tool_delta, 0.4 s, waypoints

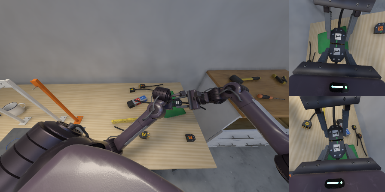R 217 489 398, -73 62 30, -2 -46 89, 50. L 162 482 392, 40 80 44, 5 46 -89, 49. Base. Head 29 47. Camera 1511, 0 73 68, 100 0 0

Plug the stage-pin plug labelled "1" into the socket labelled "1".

R513499510502505498490 L510500507500503501490 B500500500 E500500
